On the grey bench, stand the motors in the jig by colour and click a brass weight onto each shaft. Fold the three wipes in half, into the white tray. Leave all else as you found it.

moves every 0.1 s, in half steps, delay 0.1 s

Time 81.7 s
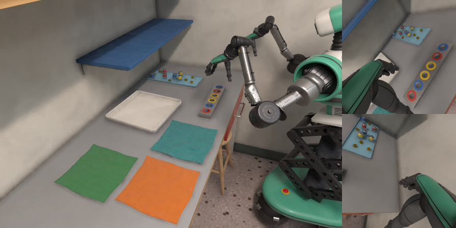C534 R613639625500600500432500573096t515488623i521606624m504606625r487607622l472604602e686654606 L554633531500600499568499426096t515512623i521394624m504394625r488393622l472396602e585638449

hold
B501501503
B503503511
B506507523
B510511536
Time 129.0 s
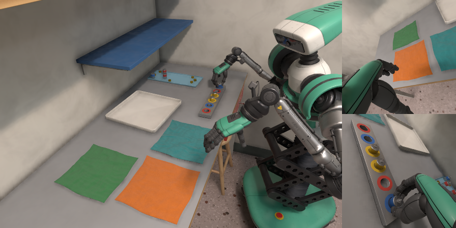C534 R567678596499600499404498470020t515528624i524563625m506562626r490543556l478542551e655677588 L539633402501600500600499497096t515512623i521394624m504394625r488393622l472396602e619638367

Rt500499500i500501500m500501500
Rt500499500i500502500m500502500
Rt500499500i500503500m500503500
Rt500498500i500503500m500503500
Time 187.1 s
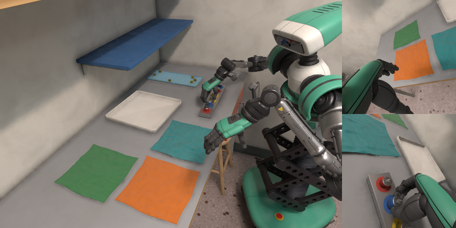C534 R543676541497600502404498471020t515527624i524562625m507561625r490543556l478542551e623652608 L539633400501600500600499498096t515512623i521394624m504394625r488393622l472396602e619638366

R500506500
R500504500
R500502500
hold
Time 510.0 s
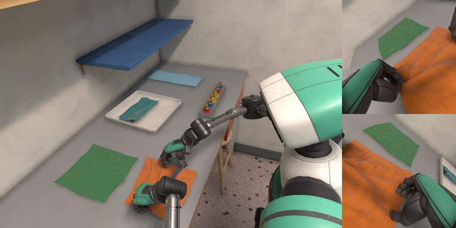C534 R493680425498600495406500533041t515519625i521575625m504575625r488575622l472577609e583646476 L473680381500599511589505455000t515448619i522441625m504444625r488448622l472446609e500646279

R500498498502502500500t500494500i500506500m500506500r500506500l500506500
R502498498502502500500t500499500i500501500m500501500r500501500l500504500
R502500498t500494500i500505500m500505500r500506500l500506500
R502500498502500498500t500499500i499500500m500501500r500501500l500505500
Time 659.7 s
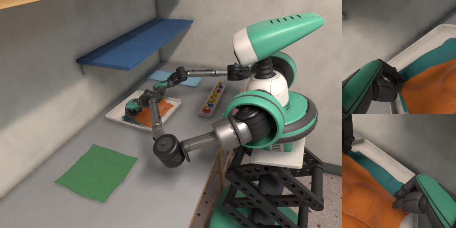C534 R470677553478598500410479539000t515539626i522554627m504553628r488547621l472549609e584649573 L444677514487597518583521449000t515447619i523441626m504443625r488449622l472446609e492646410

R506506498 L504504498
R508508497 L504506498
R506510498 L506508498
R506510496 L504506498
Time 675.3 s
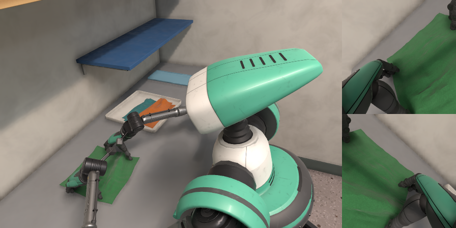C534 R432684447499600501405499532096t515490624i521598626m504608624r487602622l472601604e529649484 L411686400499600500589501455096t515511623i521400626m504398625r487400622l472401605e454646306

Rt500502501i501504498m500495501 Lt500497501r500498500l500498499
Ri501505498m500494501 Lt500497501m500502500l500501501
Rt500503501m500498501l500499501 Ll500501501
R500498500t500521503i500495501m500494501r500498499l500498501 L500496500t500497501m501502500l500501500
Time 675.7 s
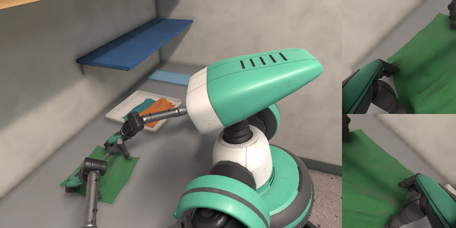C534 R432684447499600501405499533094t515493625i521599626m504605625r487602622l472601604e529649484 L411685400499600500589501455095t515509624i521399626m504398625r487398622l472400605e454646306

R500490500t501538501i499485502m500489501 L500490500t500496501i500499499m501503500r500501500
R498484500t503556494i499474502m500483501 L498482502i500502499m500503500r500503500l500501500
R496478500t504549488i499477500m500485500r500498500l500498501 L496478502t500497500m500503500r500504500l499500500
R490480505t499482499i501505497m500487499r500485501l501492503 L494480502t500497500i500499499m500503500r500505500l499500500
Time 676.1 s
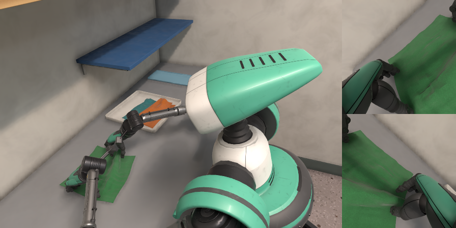C534 R432681447500600501405499533019t517545622i520570629m504589626r487599621l472599605e528648484 L411683400499600501589501455087t515505625i521404627m504402625r487401622l473404606e454645306

R486484507t498476503i501504497m500486500r500476501l500479505 L490486503t500497499i500498498m500504500r500505500l499500500
R483492509i501502496m500486499l500479504 L486492505t500497499i500502498m500505500r500505500l500501501
R481496509t499496500i500495498r500486499l500484501 L486496507t500496500i500496499m500505500r500505500l500502501
R481500509t500495499i500502499m500500499r500499499l501498499 L486500507t500495500i500491497m500505500r500504500l500502501
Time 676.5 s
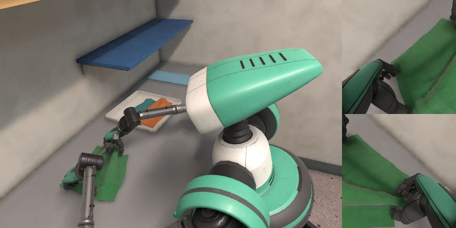C534 R428679448500600500405500533036t515522625i521573626m504573625r487575622l472577610e526647483 L408681401499600500589501455079t515501624i521406627m504407625r487407622l473406607e453644308

R482500507t500498499i500501500m500501500r500499500l501500499 L488500505t500488501i500498500r500502500l500501500
R486502507t500493500i500507500m500507501r500506500l500507500 L490502505t500499500i500499499m500501500r500501500
R490504505t500489500i500511500m500510500r500510500l500510500 L492504505t500499500i500506500m500502500r500502500l500502501
R494510502t500487500i500513500m500513500r500513500l500510500 L496510502i500510499
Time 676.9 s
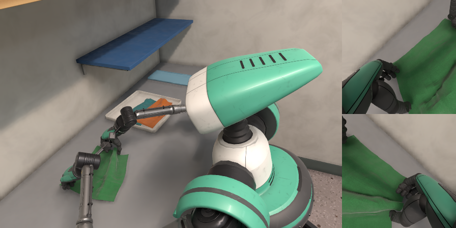C534 R425680450500600500405500532049t515515625i521579626m504579626r487580622l472583609e524647482 L406681402499600500589501455074t515495625i521402626m504410625r488409622l473410609e453644309

R498514500t500490500 L498514500t500488500i500504501m500503500r500501500l499498500
R500516500 L500516500t502465495i500514502m500510499r500501500l500499500
R500514500 L500514500t500502500i500503500m499500500
R498512500 L500512500
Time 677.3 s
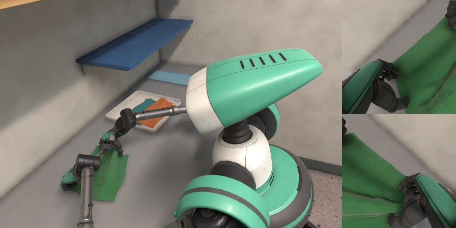C534 R425683450500600501405500532068t515505625i521588626m504588625r487589622l473588609e524648482 L406684402499600500589501455043t516474623i521415627m504417625r488411622l473410609e453646309

R498510500l500501500 L498510500
L500506500m500498500
R502504500l500501500 L500504500
Rl500501500
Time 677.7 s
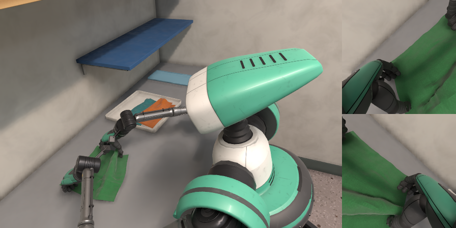C534 R425684450499600501405499532068t515505625i521588626m504588625r487589622l472589609e524648481 L406685402499600501589501455066t515493625i521412626m504412625r488411622l473409609e453646309

hold
Rl500501500 Lt499503499
Lt499504499
hold
R500502502500500500500t500496500i500504500m500504501r500504500l500504499 Lt499504500
R500502502500500502500 Lt499504500
R498502502500500504500t500494500i500505500m500507501r501504500l500505498
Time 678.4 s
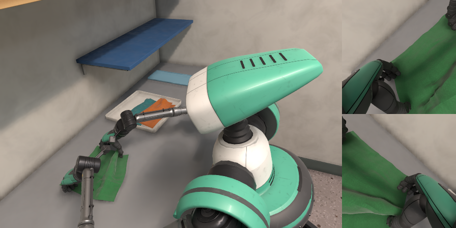C534 R425684450499600501405499532071t515504625i521590626m504589625r487591622l472592608e525649481 L406685402499600500589501455067t515494624i521412626m504412625r488411622l473409609e453646309

R496500502502500504500t500493499i500504500m500509500r501504500l500504499 Lt499505500
R494500500502500504500t500492499i500504500m500509500r500504500l500503499
R494500500502500504500t500491499i500504500m500506499r500505500l500503499
R496500500502500506500t500491499i500505500r500505500l500504498 Lm501499501
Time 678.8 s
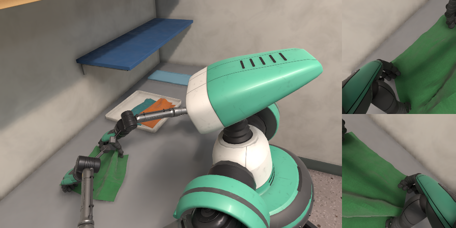C534 R423684450496600502405496532084t515498624i521595626m504598626r488596622l472596607e525649481 L405685402499600500589501455067t515494624i521412626m504412625r488411622l473409609e453646309

R496500500t500490499i500505500m500502500r500505500l500505498
R498500500502500504500t500492498i500504500m500502500r500504500l500505498
R496500500t501492497i500504499m500504500r500504500l499505497
R498500500500500500500t501494498r500504500
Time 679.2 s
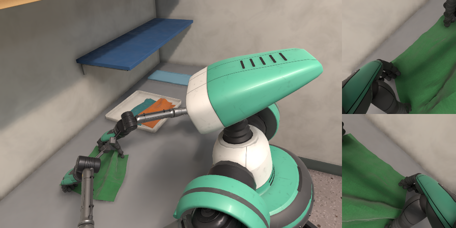C534 R423683450493600503406493532096t515488623i521602625m504601625r488602622l472601604e525649481 L405685402499600501589501455069t515496624i521412626m504412626r488411622l473409609e453646309

Rt501494498i500503499m500504500r500505500l499504498 Lm500499500
R504500498t500499500 Lt500502500
R510498495t499503502m500502500
R516500493t499505502e509496509 Lm500499500
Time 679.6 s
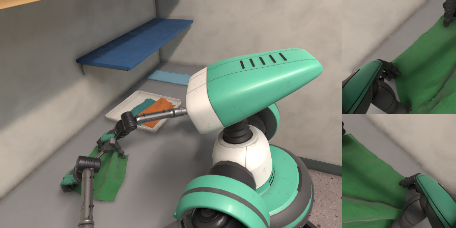C534 R423684450494600503406493532096t516483621i521605625m504606625r487607622l472604603e525649482 L405685402499600501589501455069t515496624i521412626m504412626r488411622l473409609e453646309

R519498491e511496509
R523500488e515498509 Lt500497500i500501500m500501499r500503500l500503501
R527500486 Lt501488500i500505500m500503499r500505500l500505500
R527502486 Lt501480499i500509500m500505499r500505500
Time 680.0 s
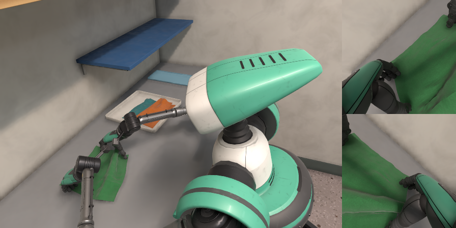C534 R427683448493600503406493532096t515488623i521605624m504606625r487607622l471604602e528649483 L406685402499600500589501455068t515495624i521412626m504412625r488412622l473411609e453646309

R527502488t501500500 Lt501482499m500505500r500504500l500503500
R525502488 Lt501488499m500505500r500505500l500504500
R525500488 Lt500509500i500493500m500496501r500496500l500495500
R523500488 Lt500514500i500491500r500494500l500496500
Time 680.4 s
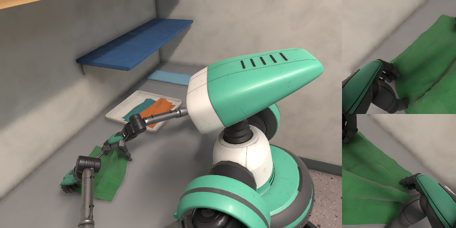C534 R433684446493600503406493532096t515488623i521605624m504606625r487607622l471604602e531650485 L406685402500600500589500455050t515484624i521420626m504418625r488418622l473417609e453646309

R521500489 Lt500516500r500493500
R519500489 Lt500514500m500497500l500498499
R517500491 Lt500511499m500497500
R514500493 Lm500497500l500498500
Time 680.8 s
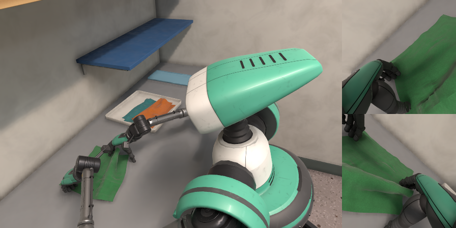C534 R437684444493600503406493533096t515488623i521605624m504606625r487607622l471604602e533650486 L405685402499600500589501455068t515495625i521412626m504413625r488411622l473411609e453646309

R508500495
R504498498t500499500 Lt500503500
R502498498 Lt501500500
Lt500498500
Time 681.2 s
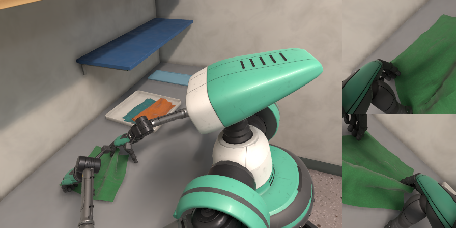C534 R438683443493600503406493532096t515488623i521605624m504606625r487607622l471604602e534650486 L406685402499600501589501455075t515502624i521411626m504411625r488411622l473409609e453646309

Lt500497500
Lt500495501
Lt500495501
R496486502498498496500 Lt500494501
R490468505497498492500 Lt500493500
R486454505497500492500 Lt500493500
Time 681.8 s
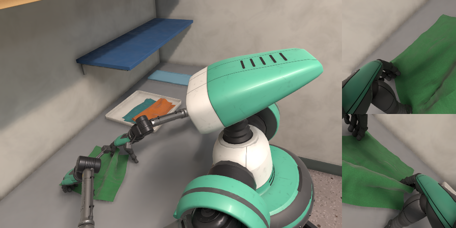C534 R438682443495600502405494532096t515487623i521605624m504606625r487607622l471604602e532649486 L406685402499600500589501455073t515499624i521411626m504411625r488411622l473410609e453646309

R488452503496502494500 Lt500493500
R496456498496500494500
R504462496497500492500 Lm500500501
R517472489 Lt500495501
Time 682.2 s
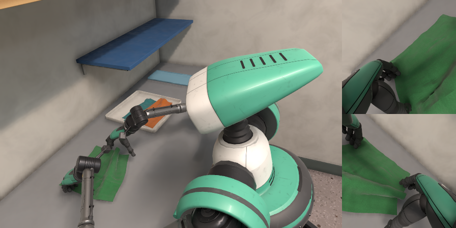C534 R437673443500600500405500532096t515487623i521605624m504606625r487607622l471604602e528646485 L406685402499600500589501455069t515496624i521411626m504411625r488411622l473410609e453646309

R531480482498500494500e505488508
R543494477 Lt500496500
R547504477498500496500
R545520477
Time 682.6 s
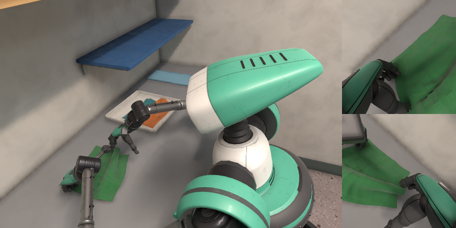C534 R444670440503600499405503532096t515487623i521605624m504606625r487607622l471604602e530645486 L406685402499600500589501455067t515494625i521411626m504411626r488411622l473410609e453646309

R539532479
R529542486 Lm500500499
R518548493 Lt500498500
R506544498
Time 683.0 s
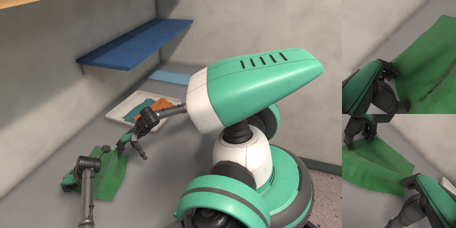C534 R451676436503600498405504532096t515487623i521605624m504606625r487607622l471604602e535648487 L406685402499600500589501455067t515493624i521411626m504411625r488411622l473410609e453646309

R500540500 Lt500499500
R498530500
R498522502
R498514500 Lt500500501m500501501
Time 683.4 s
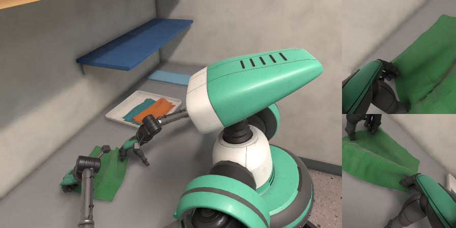C534 R451683436503600498405503532096t515487623i521605624m504606625r487607622l471604602e536650487 L406685402500600500589501455067t515493624i521411626m504411625r488411622l473410609e453646309

R500514500
R500512500500500496500 Lt500501500
Rm501502501
Lt500502500
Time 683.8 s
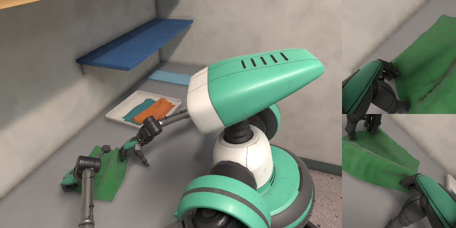C534 R451683436502600500405502532096t515487623i521605624m504605625r487607622l471604602e536650487 L406685402499600500589501455066t515493625i521411626m504412626r488411622l473410609e453646309

Lt500502500
Rm500503501 Lt500502500m500500499
hold
Lt500503500
R500506502m501504501
R502504500
R504506500 Lt500504500
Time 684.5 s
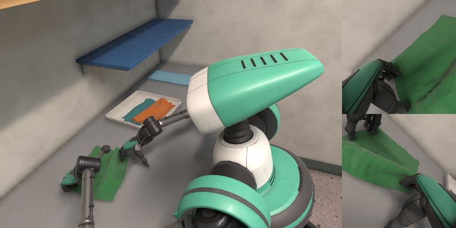C534 R451683436502600500405502532096t515487623i521605624m504605626r487607622l471604602e536650487 L406685402499600500589501455066t515493625i521411626m504412625r488411622l473410609e453646309

R506506498m500504500 Lt500504499
R512506495 Lt500504499
R517506491
R521506489 Lt500504500
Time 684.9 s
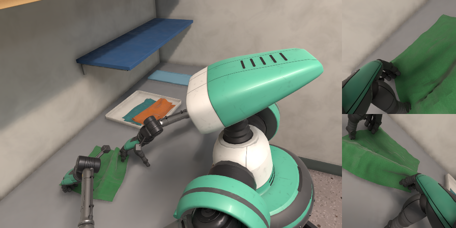C534 R453683436502600499405502532096t515487623i521605624m504611625r487607622l471604602e537651487 L406685402499600500589501455067t515494624i521411626m504412625r488411622l473410609e453646309

R525506486m501495500e508496505 Lt500504500m500500501
R529504486m501492501
R533504486m501489502 Lm500499501
R533504484m500489502
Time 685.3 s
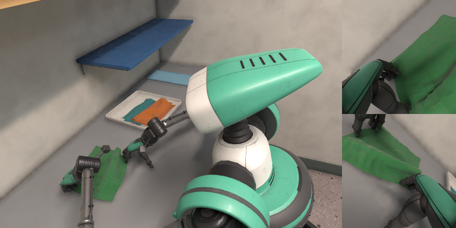C534 R457684433502600499405502532096t515488623i521606624m504614624r487607622l471604602e539650488 L406685402499600500589501455069t515496624i521411626m504412625r488411622l473410609e453646309

R531504484m500488502
R529504486m500488502
R527504488m500488502 Lt500501500
R525504488
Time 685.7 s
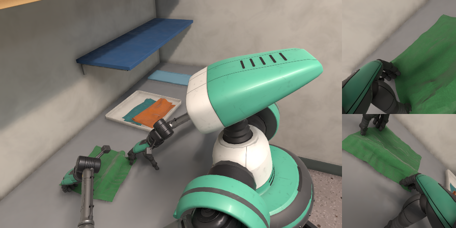C534 R463683431502600499405502532096t515488623i521606624m504609624r487607622l471604602e541650489 L406685402499600501589501455069t515496624i521411626m504412625r488411622l473410609e453646309

R521504491m500489502
R515504491m500489502
R510506493 Lt500500501m500498500
R508506495
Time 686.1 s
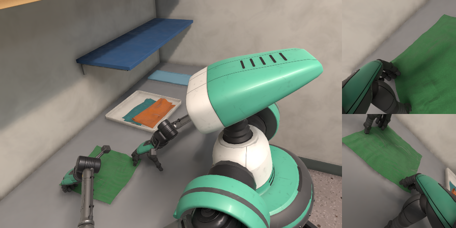C534 R466683429502600499405502532096t515488623i521606624m504606625r487607622l471604602e542651489 L406685402499600501589501455069t515496624i521411626m504412625r488411622l473410609e453646309

R506506498
hold
hold
R502496498500500498500t500501500m501490502r500499500 Lt500500499
R500488498m501494501r500497500l501499501
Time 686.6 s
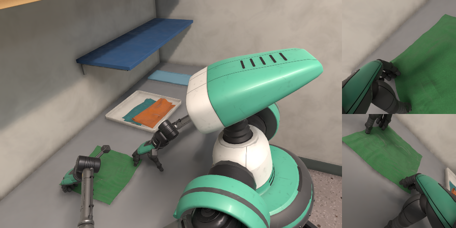C534 R467683429502600499405502532096t515488623i521606624m504606625r487607622l471604602e542651489 L406685402500600500589501455069t515495625i521411626m504411625r488411622l473410609e453646309

R498478500t500501500i500499500m500499500r500498500
R494472502t499502501i500497501m500503499r500497500l500498501 Lm499500500
R486472507m500503499 Lt500499500
R475478514t500504501i500499500m500499499 Lm500501500
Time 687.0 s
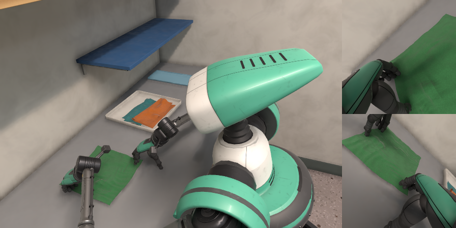C534 R466679429502600499405503532096t515489623i521602626m504602626r488604622l472602603e540650489 L406685402499600500589501455069t515496624i521411626m504411625r488411622l473410609e453646309

R459484523t500508502m500499500r500497500l500498501
R448490529t500519503i500495501m500496500r500495500l500496502e484488501
R442496532500500502500t500503500i500501499m500496500r500497500l500499500e484488499 Lt501498500
R438498532t500500499m500495500r500496500l500499501
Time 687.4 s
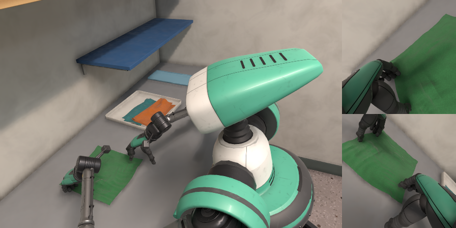C534 R458676434503600499405503532080t515502626i521594627m504600625r488600622l472599605e536647488 L406685402499600500589501455069t515496624i521411626m504411625r488411622l473410609e453646309

R438498532500500504500t500496498m500496500r500496500l501497502
R438498534t500501499i500502498m500495500l501494503
R440498534500500504500t500503500i500498498r500496500l500498501
R440498534502500504500t500504500m500495500r500496500l500497501 Lt501497501m500502500
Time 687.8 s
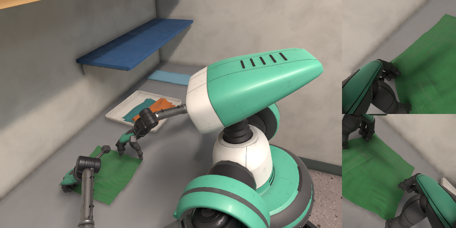C534 R445676440502600499405502532079t515500624i521595627m504594625r488595622l473596607e532647486 L406685402499600500589501455069t515496624i521411626m504411625r488411622l473410609e453646309

R440498532t500508501i500502500m500498500r500496500l500497501
R442502530t501524499i500494501m500493500r500496500l500496502
R450508525500500504500t500501500i500497500m500498500l500497501
R455512523t500496499l500498501e482496493
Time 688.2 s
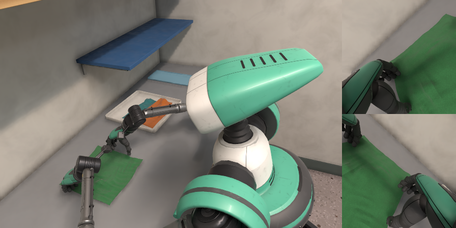C534 R433676446501600500405501532060t516515625i521591627m504588625r488590622l472593608e527647484 L406685402499600500589501455068t515495625i521411626m504412625r488411622l473410609e453646309

R463516518 Lt500497500
R473518514t500499500i500502500m500499500
R484520507t500498500i500498500m499500500
R492518505
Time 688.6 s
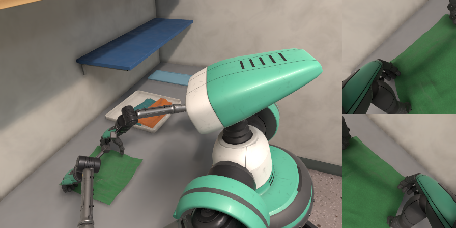C534 R426679449500600500405500532068t515507624i521591626m504588625r488590622l472591609e525647482 L406685402500600500589500455068t515495624i521411626m504412625r488411622l473410609e453646309

R496518502
R498518500t500499500
R500514500 Lm500500501
R500510500 Lt501496500
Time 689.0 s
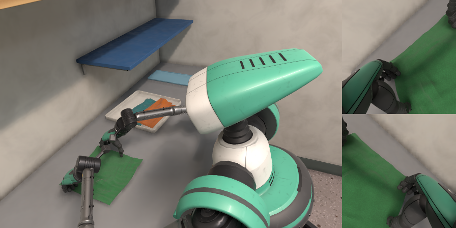C534 R425683450499600500405499532068t515505624i521589626m504588625r488590622l472591609e525648482 L406685402500600500589501455068t515495624i521411626m504412625r488411622l473410609e453646309

R500506500
hold
R500504500 Lt500498500m500499500
hold
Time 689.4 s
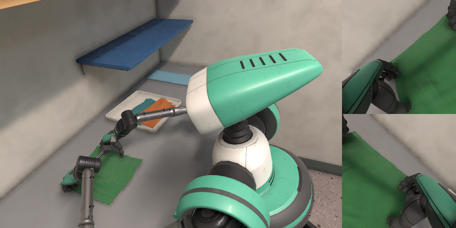C534 R425684450499600501405499532068t515505624i521589626m504588625r488590622l472591609e525648482 L406685402499600500589501455067t515494624i521411626m504412626r488411622l473410609e453646309

Rm501500501
hold
Lt500499500m500499499
R502504498t500497500i500503500m501504501r500502500l500502499 L500502500t500503500i500497499m500496499r500497500l500497499
R504504498m501505500 L502502500i500497500m500495500
R506504498t500495500i500505500m501508500r500505500l500505498 L504502498t500506500i500495500m500495500r500495500l500496498
R506504498m501508500 L506502498t500508500r500496500l500497499
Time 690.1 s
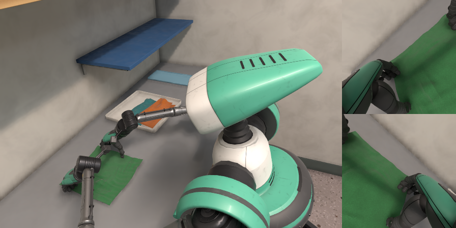C534 R426684450499600501405498532074t515502625i521592626m504591625r488592622l473591609e526649482 L406685402499600500589501455071t515494624i521408625m504407625r488408622l473407608e453646309

R506504496m501508500 L506504496t500510500
R504504498 L506504498t501509500
R504504498t500501500i500502500m500501500r500497500l500497501 L504502498t500501500m500501500r500502500l500502501
R504504498t501515500i500495500m500495500r500495500l500495502 L504504498t500486500i500506500m500504500r500506500l500505502
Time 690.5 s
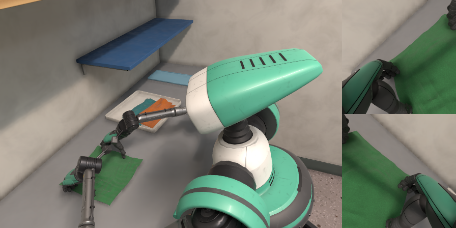C534 R427684449499600501405498532079t515500625i521594626m504595625r488594622l472595607e526649482 L407685402499600500589501455079t515500625i521406626m504406625r487405622l473405607e453646309

R504504498t502534498i500484501m500489500 L506504498t502463496i500518500m500510500
R506504498t504552489i500472499m500482499r500497500 L506502498t504444487i500529499m500515499
R504504500t505553482i500471496m500480498r500494500l500496500 L502504498t505443480i500529496m500517498r500505500l500504501
R504504500i500473493m500479497r500489500l500491500 L502502498t499527501i500488499m500496500r500501500l500499500
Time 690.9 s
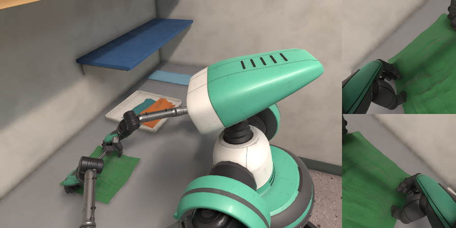C534 R428684449499600501405499532012t518548617i521572626m504578624r488588622l473589609e527649483 L408685401499600500589501455008t518450615i521432625m504421624r488412622l473411609e454647308

R506504498t501511493i500484495m500488498r500491500 Lt497539509i500485500m500498501r500506500l499504500
R506500498t498482509i500504501m500502501r500498500l500499499 L506500498t497544510i500475501m500490502r500500499l500499500
R506500498t496468513i500508502m500506503r500495500l499497499 L506502498t499509501i500495500m500505501r500508500l500509500
R504500498t496458512i500517502m500513502r500501500l500502500 Lt500508500i500499500m500500501r500501500l500502500
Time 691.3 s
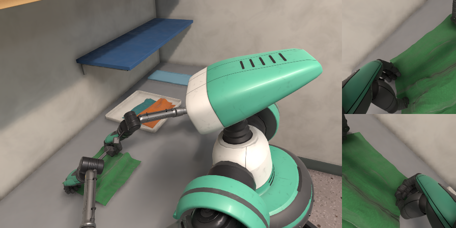C534 R429684448499600500405499532009t517543618i521565624m504571624r488580622l473582609e527649483 L409685401499600501589501455056t515485625i521412625m504416626r488416621l472413610e454647307

R504500498t498476506i500510502m500503502r500494500l500494500 L506504498i500505500m500502500r500501500l500500499
R504502498t499484502i500513501m500508502r500501500l500501500 L506504498t500508500l500498499
Rt500487500i500513500m500509501r500504500l500504500 L506504498m500501499
Rt500487500i500513500m500510501l500506500
